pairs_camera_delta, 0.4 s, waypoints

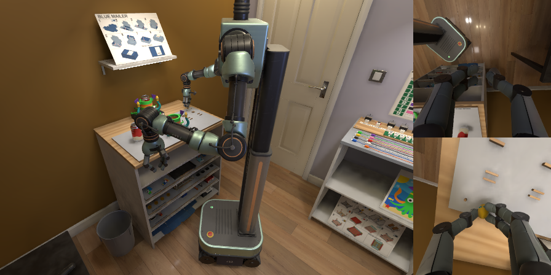R -157 -269 1729, -1 84 54, -37 50 -78, 10, tips 0 -15 145, 12 12 146, -12 12 146. L -206 126 876, 3 83 56, -79 36 -50, 13, tips 0 16 145, 12 -15 147, -12 -15 147. Base. Camera 1625, 1 -84 -54

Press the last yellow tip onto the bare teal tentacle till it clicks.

R: position x=+103 y=-52 z=+63 rotation rx=-0.2 ry=-0.1 rz=+0.3 grip=-10 thumb thumb_x=+0 thumb_y=+20 thumb_z=-10 index index_x=+0 index_y=-16 index_z=-7 middle middle_x=+0 middle_y=-16 middle_z=-7 | L: position x=+0 y=+0 z=+0 grip=-1 thumb thumb_x=+0 thumb_y=+0 thumb_z=+0 index index_x=+0 index_y=+0 index_z=+0 middle middle_x=+0 middle_y=+1 middle_z=+0 | base forward=+0 left=+0 turn_left=+0.0
